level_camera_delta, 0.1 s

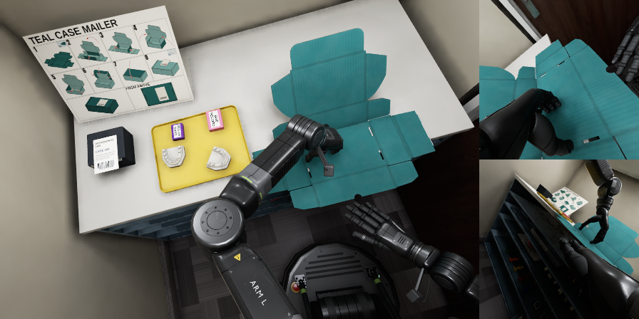R 300 920 64, -28 93 25, -69 -38 62, 29, tips 55 104 74, 27 143 97, 5 153 102, -18 145 97, -39 121 88. L 164 821 289, -14 99 -5, -91 -15 -39, 69, tips 15 -4 124, 21 -88 125, 4 -88 125, -13 -90 122, -28 -92 108. Base. Camera 1704, -10 94 32, 99 10 0

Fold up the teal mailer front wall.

R495505523500500500499t500499501i500500501m500500501r500500500l500502497 L496510498498500503501t500500500i499498500m500499500r500499500l500501500 B500500500
